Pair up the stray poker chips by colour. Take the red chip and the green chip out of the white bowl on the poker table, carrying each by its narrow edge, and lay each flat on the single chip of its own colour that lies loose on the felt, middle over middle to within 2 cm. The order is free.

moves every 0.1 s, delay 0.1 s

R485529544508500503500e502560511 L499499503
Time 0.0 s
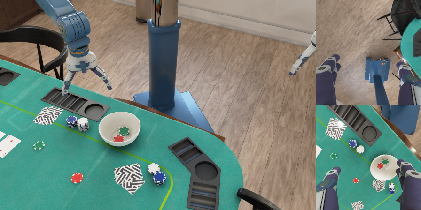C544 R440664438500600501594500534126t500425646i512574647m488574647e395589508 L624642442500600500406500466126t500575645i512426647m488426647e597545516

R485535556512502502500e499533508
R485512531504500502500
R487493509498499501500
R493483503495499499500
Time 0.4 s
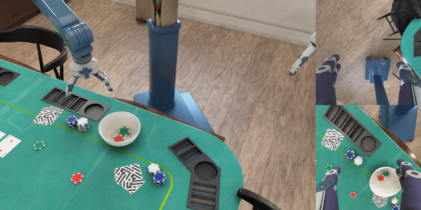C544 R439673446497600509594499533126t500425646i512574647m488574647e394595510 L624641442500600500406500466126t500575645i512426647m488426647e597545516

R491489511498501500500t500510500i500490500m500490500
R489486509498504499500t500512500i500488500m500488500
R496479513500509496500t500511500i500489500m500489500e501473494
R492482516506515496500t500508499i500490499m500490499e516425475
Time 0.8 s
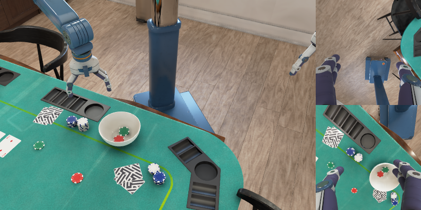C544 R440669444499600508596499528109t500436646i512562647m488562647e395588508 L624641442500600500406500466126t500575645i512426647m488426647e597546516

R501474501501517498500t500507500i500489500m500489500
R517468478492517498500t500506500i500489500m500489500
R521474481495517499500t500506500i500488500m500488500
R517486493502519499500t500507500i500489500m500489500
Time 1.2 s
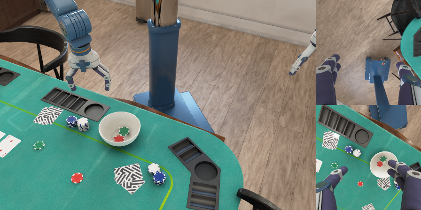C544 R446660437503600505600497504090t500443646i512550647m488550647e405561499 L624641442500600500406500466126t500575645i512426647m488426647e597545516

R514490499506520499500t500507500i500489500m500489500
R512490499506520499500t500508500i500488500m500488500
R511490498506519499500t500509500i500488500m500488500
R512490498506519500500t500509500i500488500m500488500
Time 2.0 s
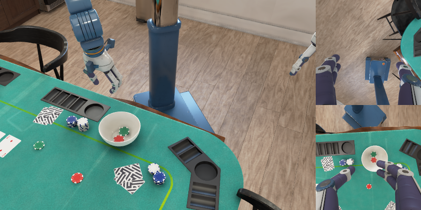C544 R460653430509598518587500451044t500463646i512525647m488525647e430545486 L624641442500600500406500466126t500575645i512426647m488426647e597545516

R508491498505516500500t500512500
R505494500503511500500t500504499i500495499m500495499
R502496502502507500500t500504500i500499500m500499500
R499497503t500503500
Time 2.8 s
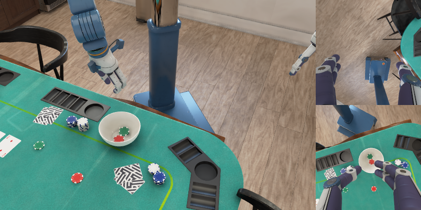C544 R464650429514597520577503436030t500476646i512522647m488522647e435544484 L624641442500600500406500466126t500575645i512426647m488426647e597545516

hold
hold
R495498505
hold
hold
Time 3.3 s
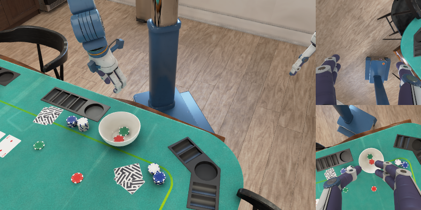C544 R464650429514597520577502436030t500476646i512523647m488523647e434544484 L624641442500600500406500466126t500575645i512426647m488426647e597546516

hold
hold
R497500504 L499500503
R496504504e523512484 L499504503e505531486
R496510504e522518484 L499510503e505538486
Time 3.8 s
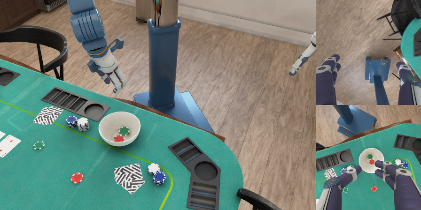C544 R464651429514597520577503436030t500476646i512523647m488523647e434544484 L624642442500600500406500466126t500575645i512426647m488426647e597546516

R496516504e522525484 L499517503e505545486
R497521503e523528483 L499522502e505549486
R497525503e524530482 L499526502e505550485
R497521503e523528483 L499522502e505548486
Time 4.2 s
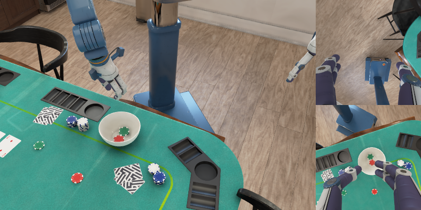C544 R464660429514597520577503436030t500476646i512523647m488523647e435553483 L624652442500600500406500466126t500575645i512426647m488426647e598555515

R497518504e522527485 L499519503e505546487
R497518504e521527485 L499518503e505546487
R496518504e521527485 L499518503e505546487
R497517503e521526486 L499517503e505545488
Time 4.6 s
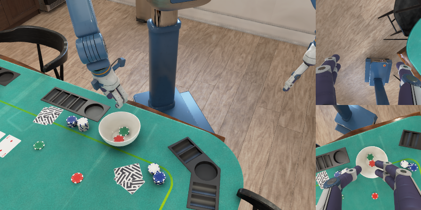C544 R464669429514597520577503436030t500476646i512523647m488523647e435561483 L624660442500600500406500466126t500575645i512426647m488426647e598563515

R497518503e521527486 L499519503e504546488
R497518503e521527486 L499519502e505546487
R497519504e521528485 L499520502e505547487
R497519504e520527486 L499519503e505546488
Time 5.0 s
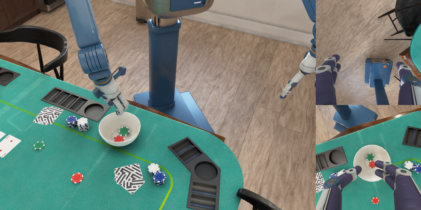C544 R464677429514597520577503436030t500476646i512523647m488523647e435570483 L624668442500600500406500466126t500575645i512426647m488426647e598572515

R497520504e520528486 L499520503e505546488
R497519503e520528486 L499519503e505545488
R497519503e520528486 L499520503e504546488
R497518503e520528487 L499518502e504545488
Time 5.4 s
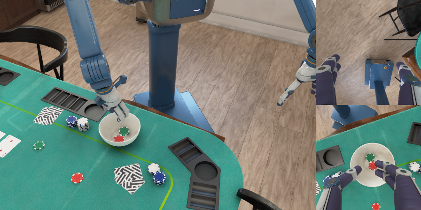C544 R464686429514597520577503436030t500476646i512523647m488523647e435579483 L624677442500600500406500466126t500575645i512426647m488426647e598581515

R497513503e519525488 L499513502e504543489
R497506504e519518488 L499507503e504536489
hold
R497498504
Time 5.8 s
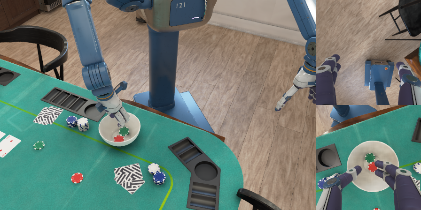C544 R464690429514597520577503436030t500476646i512523647m488523647e435584484 L624681442500600500406500466126t500575645i512426647m488426647e597586515

hold
hold
hold
R500504503500500501500
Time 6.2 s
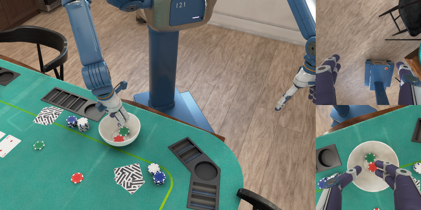C544 R464690429514597520577503436030t500476646i512523647m488523647e435584483 L624681442500600500406500466126t500575645i512426647m488426647e597586515

R503511504501500503500
R505522505501500504500
R507528505501500504500
R505526506500500503500
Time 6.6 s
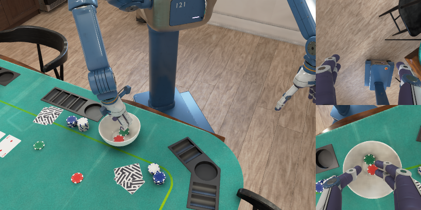C544 R467698430509597522577507437030t500476646i512523647m488523647e442586478 L624681442500600500406500466126t500575645i512426647m488426647e597586515

R501517505 L499499502
R498507505
hold
hold
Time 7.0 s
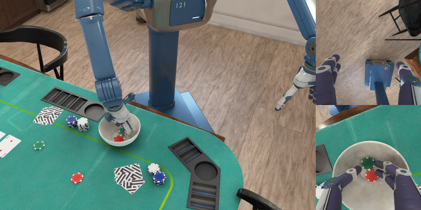C544 R468703430508597521577507437030t500476646i512523647m488523647e444588477 L624681442500600500406500466126t500575645i512426647m488426647e597586515

hold
R498505504
R498512505
R498514506
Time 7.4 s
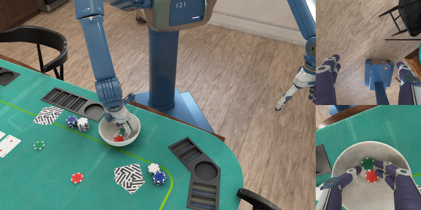C544 R468706431508597521577507437030t500476646i512523647m488523647e445589476 L624681442500600500406500466126t500575645i512426647m488426647e597586515

R498512506
R498508505
hold
R497504505
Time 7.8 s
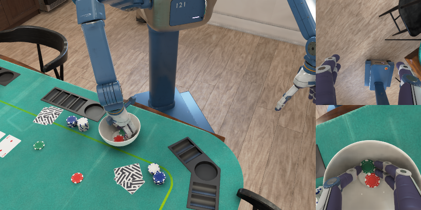C544 R468709431508597521577507437028t500476645i512521646m488522647e445590475 L624681442500600500406500466126t500575645i512426647m488426647e597586515

Ri500503501
hold
Ri500504502
Rt500504500i500498501m500496500
hold
Ri500501501
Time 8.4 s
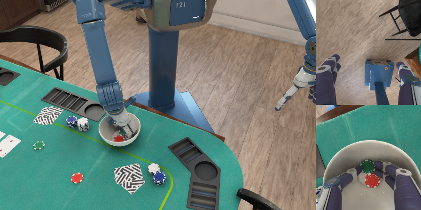C544 R468709431509598520577507437026t500478645i512520646m488521646e445590475 L624681442500600500406500466126t500575645i512426647m488426647e597586515

R497503505t500504500i500503501m500496500
Rt500502500i500500501m500499500
Rt500504499i500497500m500498499
hold
Rt500505499i500496500m500497500
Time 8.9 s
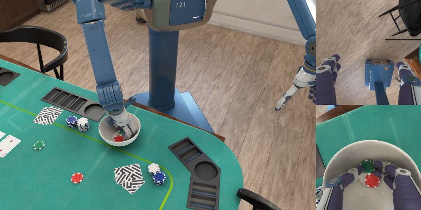C544 R468709431509597521577507437022t500481645i512520646m488519646e445590475 L624681442500600500406500466126t500575645i512426647m488426647e597586515

R497502505501500501500t500504499m500497500
R497499504
R497493503
R496482500
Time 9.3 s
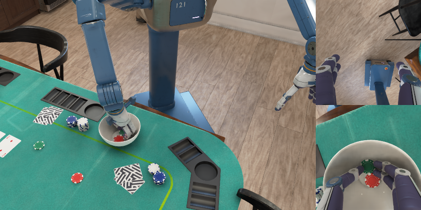C544 R468709431508597521577508437020t500481645i512519646m488518646e445590475 L624681442500600500406500466126t500575645i512426647m488426647e597586515

R495470497499500501500t500505499i500495499m500496499
R493461497495500502500t500506498m500495498
R492457498492500503500
R492467500492501504500
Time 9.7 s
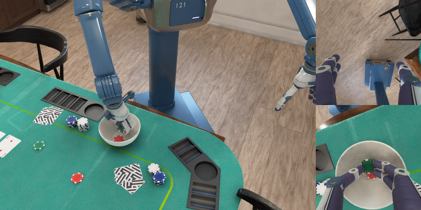C544 R467696429507598517577506437020t500481645i512519646m488518646e440582482 L624681442500600500406500466126t500575645i512426647m488426647e597586515

R493480502493501503500
R495492503
R496497503499500501500
R497499503
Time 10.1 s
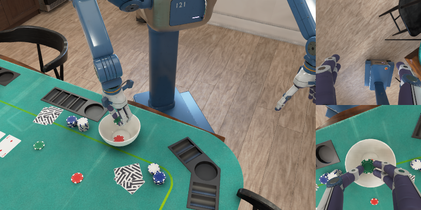C544 R466689428504600509577503436020t500481645i512519646m488518646e437579486 L624681442500600500406500466126t500575645i512426647m488426647e597586515

hold
R496498503
R490498503
R482497501
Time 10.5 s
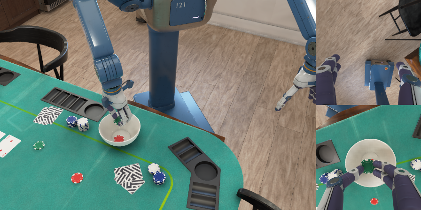C544 R465689428503600509577503436020t500481645i512519646m488518646e436579486 L624681442500600500406500466126t500575645i512426647m488426647e597586515

R468495499499501501500
R456494498
R448495498499500501500
R444496497499500501500
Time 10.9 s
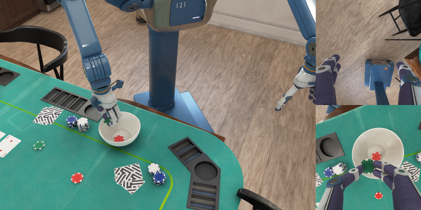C544 R452688426503600507577502436020t500481645i512519646m488518646e422586491 L624681442500600500406500466126t500575645i512426647m488426647e597586515

R442498497499500502500
R442499497499500502500
R442500498498500502500
R442500498
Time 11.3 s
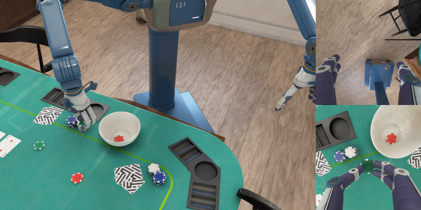C544 R430688423502600505577502436020t500481645i512519646m488518646e409597497 L624681442500600500406500466126t500575645i512426647m488426647e597586515

R442500499498501502500
R444501498
R446507499498500502500
R451514499
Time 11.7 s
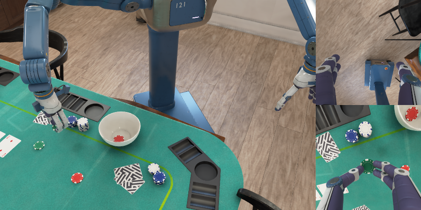C544 R408690419502600503577501436020t500481645i512519646m488518646e404605498 L624681442500600500406500466126t500575645i512426647m488426647e597586515

R459525500
R471532501499500501500
R484532503
R491526504
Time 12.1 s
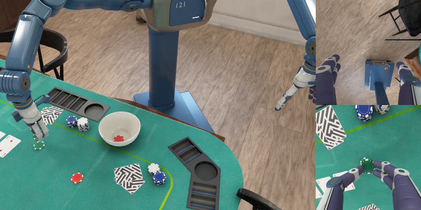C544 R393702417501600502577500436020t500481645i512519646m488518646e409609491 L624681442500600500406500466126t500575645i512426647m488426647e597586515

R496517506499501501500
R498510506
R499504507
R499500507
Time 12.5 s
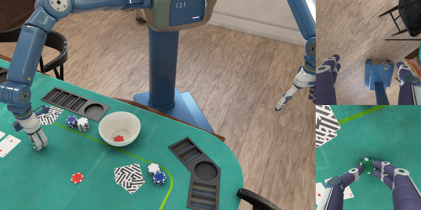C544 R392710416500600501577500436020t500481645i512519646m488518646e411612487 L624681442500600500406500466126t500575645i512426647m488426647e597586515

hold
R499497507
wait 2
Rt500505498i500496499m500496499
R500495507t500501499i500499499m500500499
R502489507500499500500t500496500i500503500m500504500
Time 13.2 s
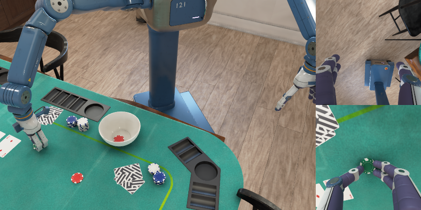C544 R392711416500600501577500436020t500481645i512519647m488518646e411612487 L624681442500600500406500466126t500575645i512426647m488426647e597586515

R506481508t500495500i500504500m500505500
R515468510500498500500t500495501m500505501
R523458511500496500500
R531457512500494500500
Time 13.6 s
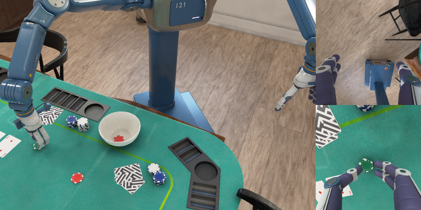C544 R397702417500600500579500438028t500477645i512522646m488522646e407608494 L624681442500600500406500466126t500575645i512426647m488426647e597586515

R538462513501492500500
R545471514501490500500
R550480515501490500500
R551490515501490499500
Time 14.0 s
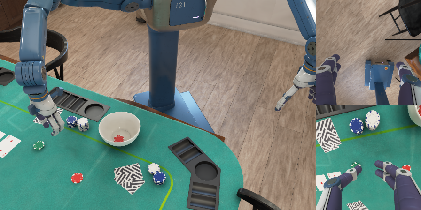C544 R414689418499600500586501449030t500476646i512523646m488523647e406601498 L624681442500600500406500466126t500575645i512426647m488426647e597586515

R552496514501489499500
R553500513501489499500
R554501512501489499500
R554502511500489499500
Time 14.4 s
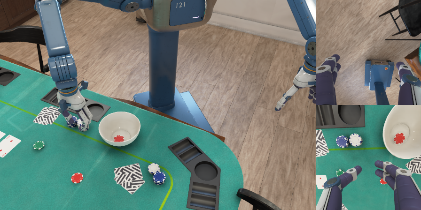C544 R437687421499600501593501463030t500476646i512523647m488523647e416590493 L624681442500600500406500466126t500575645i512426647m488426647e597586515

R552504510500490499500
R544505509500492499500
R535505507500494499500
R524504505500496499500
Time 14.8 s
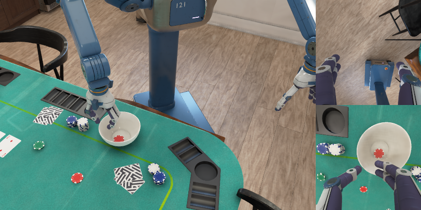C544 R458689423498600500597502476030t500476646i512523647m488523647e433580487 L624681442500600500406500466126t500575645i512426647m488426647e597586515

R515503504500497499500
R507501504
R502500504
hold
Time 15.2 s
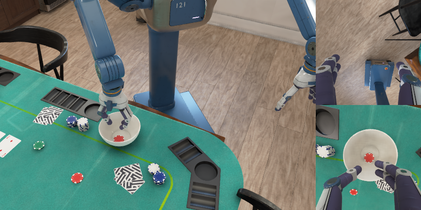C544 R464690424499600500598501479030t500476646i512523647m488523647e439579485 L624681442500600500406500466126t500575645i512426647m488426647e597586515

hold
hold
R497505503
R497514503
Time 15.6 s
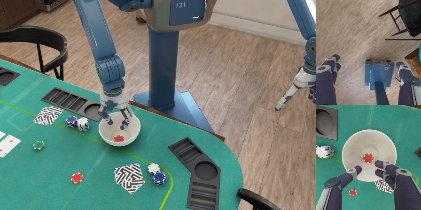C544 R465691424499600500598501479030t500476646i512523647m488523647e439579485 L624681442500600500406500466126t500575645i512426647m488426647e597586515

R497526503
R497535503
R497535503
R497528503
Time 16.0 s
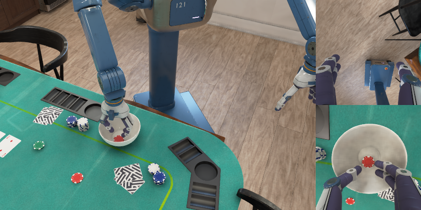C544 R465704424499600501598501479030t500476646i512523647m488523647e442585479 L624681442500600500406500466126t500575645i512426647m488426647e597586515

R497519504
R498512504
R498506504
R497504503
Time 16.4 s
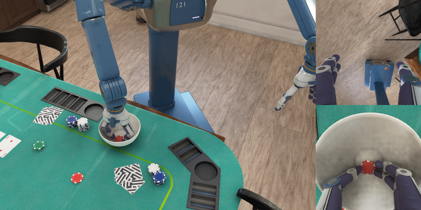C544 R465710424499600500598501480027t500477645i512522646m488519645e444588476 L624681442500600500406500466126t500575645i512426647m488426647e597586515

Rm500505502
hold
Rm500506502
Ri500501501m500507503
Rt500504500i500496500m500500502
Rm500499501
Rt500505500i500495500m500498501
Rt500501500i500501500m500502501
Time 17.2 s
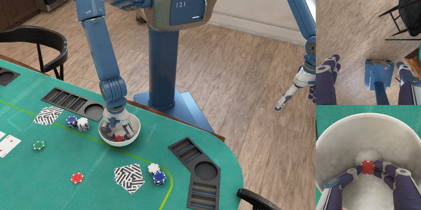C544 R465710424500600500598500480025t500477646i512520646m488519646e444588476 L624681442500600500406500466126t500575645i512426647m488426647e597586515

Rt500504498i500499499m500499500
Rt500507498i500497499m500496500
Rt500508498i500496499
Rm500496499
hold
